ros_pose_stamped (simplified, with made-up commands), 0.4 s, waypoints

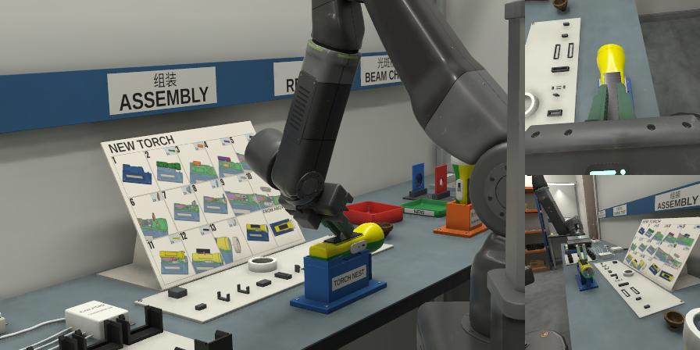R 428 235 918, 62 -44 -65, -58 -81 0, 12. Base. Camera -919 222 1240, 98 11 -16, 10 -99 -4
pose: {position: {x: 0.4277, y: 0.2349, z: 0.9182}, orientation: {x: 0.866, y: -0.276, z: 0.397, w: 0.128}}
gripper: {position: 0.0120}
base: {forward: 0.0000, left: 0.0000, turn_left: 0.000}

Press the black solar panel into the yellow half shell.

pose: {position: {x: 0.4264, y: 0.2338, z: 0.8996}, orientation: {x: 0.874, y: -0.279, z: 0.379, w: 0.121}}
